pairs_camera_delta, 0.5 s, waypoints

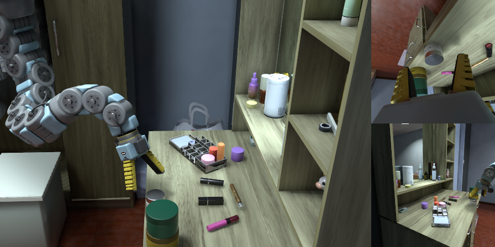R -112 174 1181, 36 92 14, 60 -35 72, 92. Base. Camera 761, 1 -89 -45

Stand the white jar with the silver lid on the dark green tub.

position x=+25 y=+59 z=+10 rotation rx=+0.4 ry=+0.0 rz=-0.1 | base forward=+0 left=+0 turn_left=+0.0
